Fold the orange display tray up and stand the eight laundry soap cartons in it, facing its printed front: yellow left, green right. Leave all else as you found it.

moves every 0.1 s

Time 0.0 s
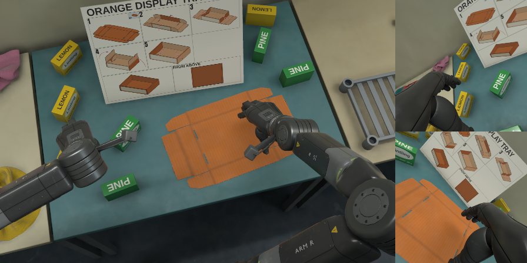C569 R538762351500600500452500588096t515488623i521606624m504606625r487607622l472604602e572662276 L438741332500600500548500412096t515512623i521394624m504394625r487393622l472396602e384704267

R500499499 L500499499
R499498499
R497498501501500501500
R493497503503499503500
R489497506505498505500
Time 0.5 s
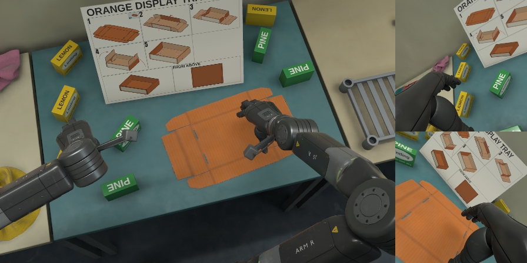C569 R537762352499600500452499588096t515488623i521606624m504606625r487607622l472604602e572662276 L438741332500600500548500412096t515512623i521394624m504394625r487393622l472396602e384704268

R485496509507498507500
R481494512509498508500
R479493515511498509500
R477491518513499510500
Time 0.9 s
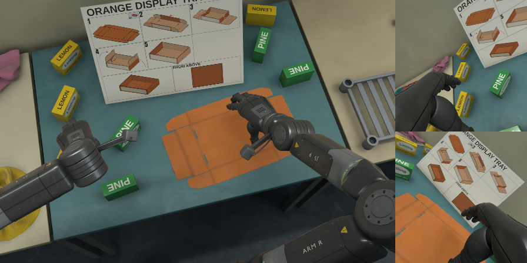C569 R530760357488598512450483585096t515488623i521606624m504606625r487607622l472604602e578669277 L438741332500600500548500412096t515512623i521394624m504394625r487393622l472396602e384704268

R477489520514501511500e520529506 L499499498
R478489520513502510500e521533507
R479489521513504509500e522539508
R480491520512505508500e520542510
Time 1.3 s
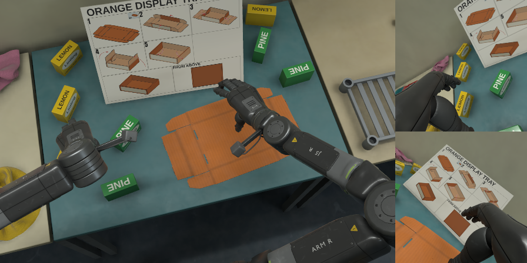C569 R520756366475592530456462581096t515488623i521606624m504606625r487607622l472604602e586681280 L438741332500600500548500412096t515512623i521394624m504394625r487393622l472396602e384704267

R481494518509506506500e517545512
R481497515506507504500e515547513
R480501510502506502500e511549515
R479506505499504500500e507551516
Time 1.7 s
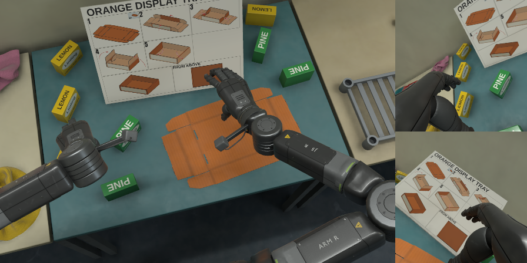C569 R513755373472587540466452581096t515488623i521606624m504606625r487607622l472604602e591699286 L438741332500600500548500412096t515512623i521394624m504394625r487393622l472396602e384704267

R481507504496503497500e501550518
R484507503494502493500e498548518
R483506499492499491500e492544520
R478506492491493489500
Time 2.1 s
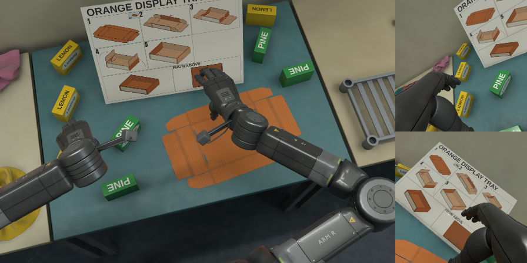C569 R506758374479592533465461585096t515488623i521606624m504606625r487607622l472604602e590718293 L438741332500600500548500412096t515512623i521394624m504394625r487393622l472396602e384703267

R472507483489487488500
R467503477488481489500
R465500471488476489500
R465496467490473490500
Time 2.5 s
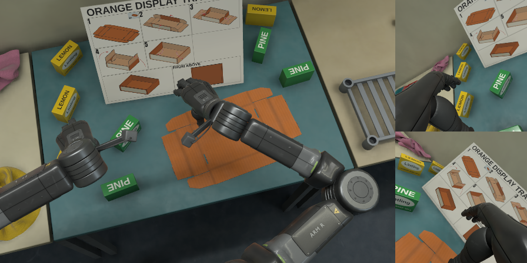C569 R494761366488598514441482579096t515488623i521606624m504606625r487607622l472604602e582732303 L438741332500600500548500412096t515512623i521394624m504394625r487393622l472396602e383704267

R466492463492470491500
R469489462494468493500
R472486463496467494500e474515520
R477485466497469496500e474513518
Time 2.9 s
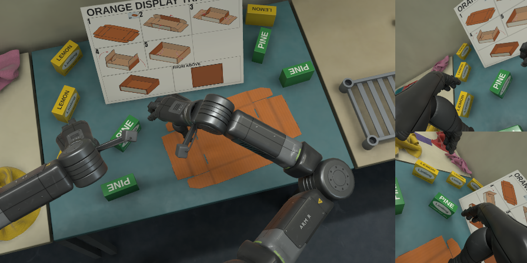C569 R482757351496600502412495548096t515488623i521606624m504606625r487607622l472604602e572739311 L438741332500600500548500412096t515512623i521394624m504394625r487393622l472396602e384704268

R481485468498471497500
R486486473499475498500
R489488477500478498500
R492490482500483499500
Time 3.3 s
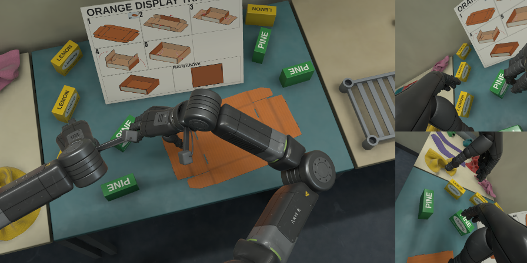C569 R476752340499600500401499513096t515488623i521606624m504606625r487607622l472604602e564741317 L438741332500600500548500412096t515512623i521394624m504394625r487393622l472396602e384704268

R495492488500488499500
R497495493500493500500
hold
hold
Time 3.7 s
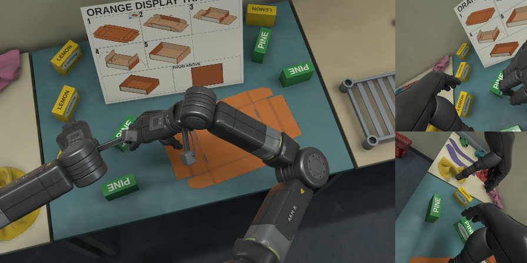C569 R475750337500600500400500501096t515488623i521606624m504606625r487607622l472604602e562741318 L438741332500600500548500412096t515512623i521394624m504394625r487393622l472396602e384704268

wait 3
R499498498
R499498497
hold
hold
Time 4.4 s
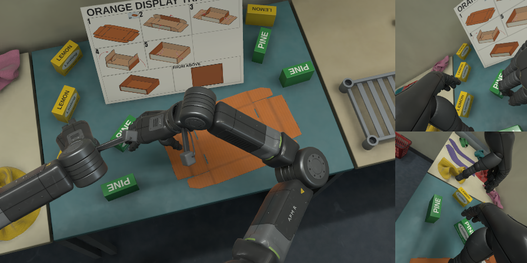C569 R475750336500600500400500502096t515488623i521606624m504606625r487607622l472604602e562741318 L438741332500600500548500412096t515512623i521394624m504394625r487393622l472396602e384704268

hold
B500499499
B499492494
B498481485
R503499500 B497469475
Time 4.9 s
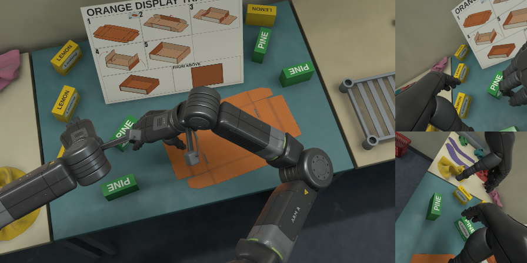C569 R477750337500600500400500503096t515488623i521606624m504606625r487607622l472604602e567741318 L440741333500600500547500412096t515512623i521394624m504394625r487393622l472396602e388704271

B496459466
B495450460
B494445456
B494443454
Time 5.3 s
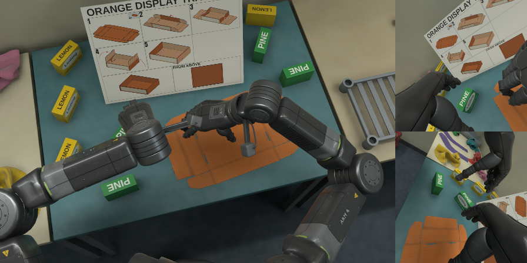C569 R513750344500600500401500515096t515488623i521606624m504606625r487607622l472604602e597741314 L477741345500600500536500407096t515512623i521394624m504394625r487393622l472396602e414704288

B494444454
B494448457
B495454462
B496462469
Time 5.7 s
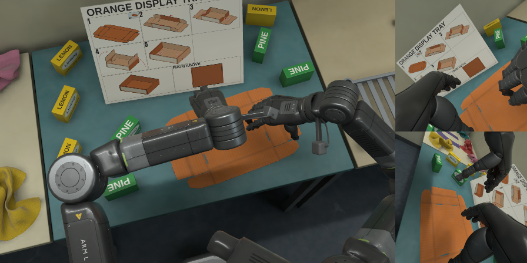C569 R552750347499600500404499528096t515488623i521606624m504606625r487607622l472604602e630741307 L515741352499600500524500403096t515512623i521394624m504394625r487393622l472396602e445704304

B497471477
B499484487
hold
hold
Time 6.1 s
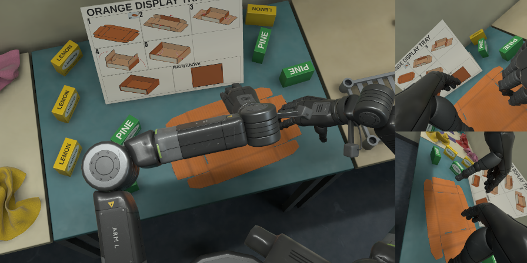C569 R565750346499600500405499532096t515488623i521606624m504606625r487607622l472604602e642741303 L529741353499600500519500402096t515512623i521394624m504394625r487393622l472396602e456704308

hold
hold
hold
hold
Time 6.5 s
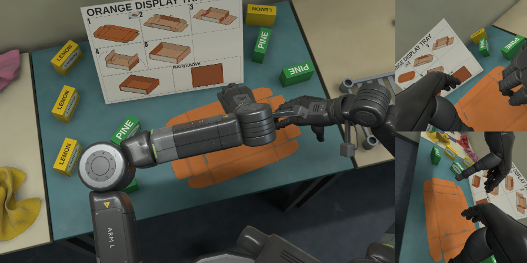C569 R564750347500600500405500532096t515488623i521606624m504606625r487607622l472604602e642741303 L528741353500600500519500402096t515512623i521394624m504394625r487393622l472396602e457704308

hold
hold
hold
hold
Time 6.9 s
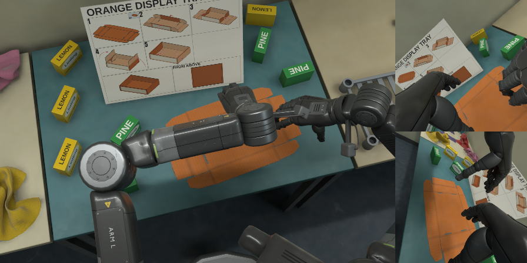C569 R564750347500600500405500532096t515488623i521606624m504606625r487607622l472604602e642741303 L528741353500600500519500402096t515512623i521394624m504394625r487393622l472396602e457704308

hold
hold
Li499500500m500513500r500505501
Li497500500m500539491r500528499l501515506
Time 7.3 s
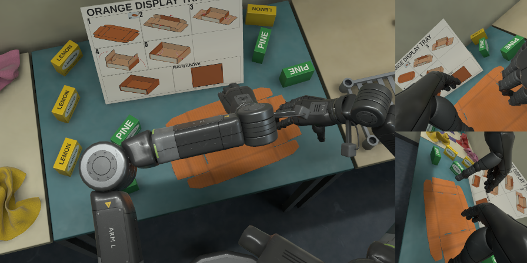C569 R564750347500600500405500532096t515488623i521606624m504606625r487607622l472604602e642741303 L528741353500600500519500402096t515512623i521394624m504397625r488394622l472396602e457704308

Li495500500m501556468r501560477l505546502
Li495500500m502545454r502558452l507563477
Lm502521461r505532448l506546454
Lm501505480r502507472l504517459
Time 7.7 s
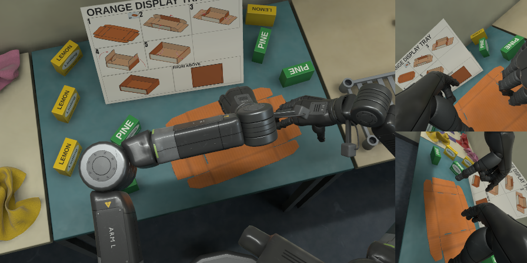C569 R564750347500600500405500532096t515488623i521606624m504606625r487607622l472604602e642741303 L528741353500600500519500402072t515512623i515395624m506456581r490460577l478461582e457704308

Ll501500481
Lr500500498l500498495
Lr500499496l500499497
Rt517509502i501507497m500503500r500501500
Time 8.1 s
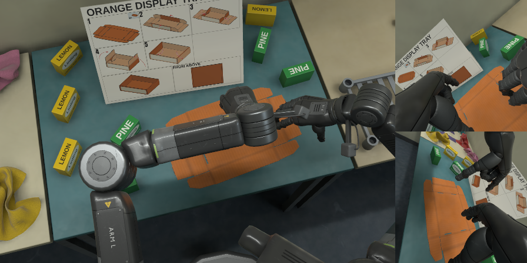C569 R564750347500600500405500532096t515488623i521606624m504606625r487607622l472604602e642741303 L528741353500600500519500402072t515512623i515395624m506456575r490460568l478461561e457704308

Rt548539497i502520490m500516497r499508497l499502499
Rt559569479i504529482m500529491r498521491l496506496
Rt536587459i505530476m500537482r497525486l492512490
Rt497578456m500529481r496526482l491514488
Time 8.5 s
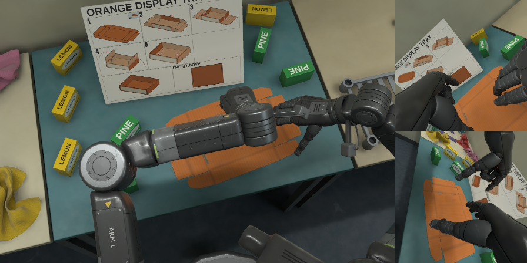C569 R564750347500600500405500532067t579554605i525634607m504637616r486627613l468610599e642741303 L528741353500600500519500402072t515512623i515395624m506456575r490459566l478461560e457704308

Rt481548471l492513487
Rt483519489i500503496r499506495l496505494
Rt493502501i497493507m500495505r500498501l498502497
Rt495488509i491463523m500457522r501474516l500493506
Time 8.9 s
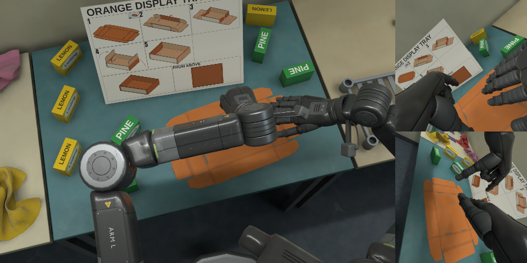C569 R564750347500600500405500532029t560600577i525638604m504651605r483640602l461619591e642741303 L528741353500600500519500402072t515512623i515395624m506456575r490459566l478461560e457704308

Rt488474512i492431525m500410508r503431514l505460515
Rt477462507i496423513m502406469r506408479l513428495
Rt468459496i499450501m503441449r506431452l515432464
Rt477470493i499479497r503471456l504464456
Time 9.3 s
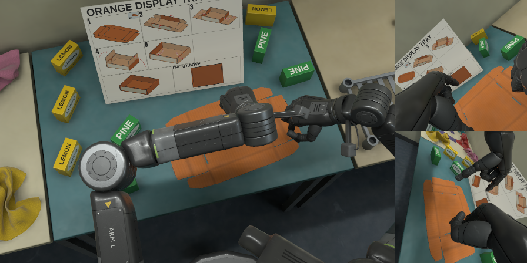C569 R564750347500600500405500532000t536563587i517557627m506546588r489544590l472545588e642741303 L528741353500600500519500402072t515512623i515395624m506456575r490459566l478461560e457704308

Rt486482495i499495499r501495480l505493475
Rt494493498r501499493l503500494
R499499500t497497498i501494498m500500499r500501495l501501497 L499500499t500498501i500506502
R495505507500496501500 L500510495501499500500t500493502i500513502
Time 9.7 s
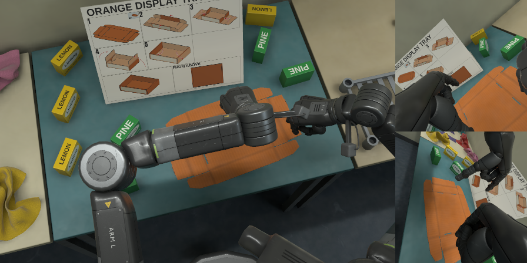C569 R564750347500600500405500532000t522545581i517551626m506543575r490540568l477538562e642741303 L528741353500600500519500402071t515512623i515396624m506456575r490459566l478461560e457704308

R491514517501491502500 L502523489501497500500t500488501i500516498
R485524527501485504500i500498500 L504537483502496500500t500487501i500512496
R481529533502482505500i500499500 L505546480502495500500i500509488
R475533531501479506500 L505551478502494501500i500504493e508524504
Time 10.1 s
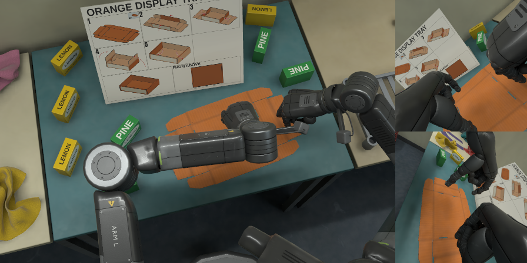C569 R559759356495600500401495515000t521544580i517548624m506544575r490541566l477539560e634747308 L530754348500600502524502403046t515497626i515415620m506456575r490459566l478461560e457711310

R470534525501479506500 L505552478502494501500t500499497i500503493e511524504
R464534515501479506500i500501500 L506551477503494501500t500495492i500504493
R460533508501479506500 L506551477503494500500t500490485
R463527503501482505500 L505544481502495500500t501488492i501504500m500500499e513536500
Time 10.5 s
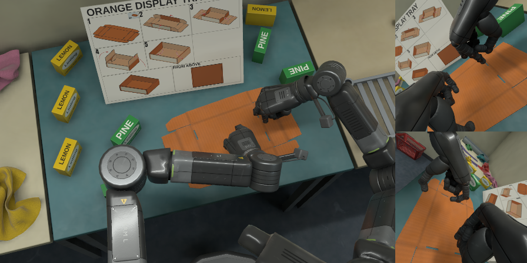C569 R546772364487599497402486486000t521544580i518546624m506544575r490541566l477539560e620755315 L532775340498600506532506406037t516490618i515421610m506456575r490459566l478461560e462721311

R469522500500486504500i500502501 L504536484501496501500t499502500i500500499e510536498
R481521499500492502500i500502501 L502521490t500500497e507524498
R492523499 L501508495t499496498i500503499l501500499
R499522499 Lt500500497i500499499m500500501l501500500
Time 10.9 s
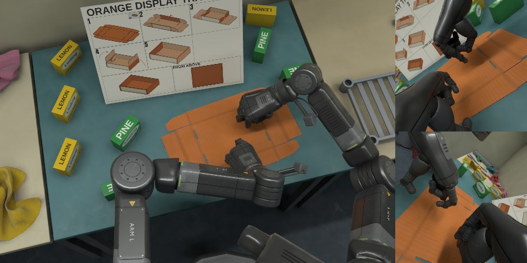C569 R537782364484599495405483473000t521544580i518548625m506544575r490541566l477539560e612758317 L534785336497600506536507407032t516486613i516422609m506456574r490459566l479461560e465731310

R500518499 L499499499t500499498i500501499
R500516499 Lt500494499i501506498m500500498r500500498l500500498
R499514499 Lt500500497i500499500m500500499r499500500l500501500
R499509499 Lt500501497m500500501
